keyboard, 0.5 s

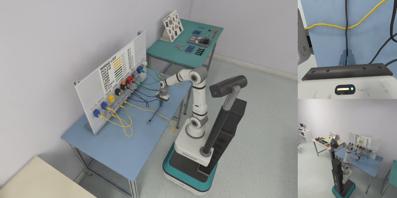R 109 1213 1088, -11 98 -19, -87 0 50, 4. Base. Camera 1254, 0 72 69, 100 0 0

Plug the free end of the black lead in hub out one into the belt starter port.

> d7 f23 w20 x4
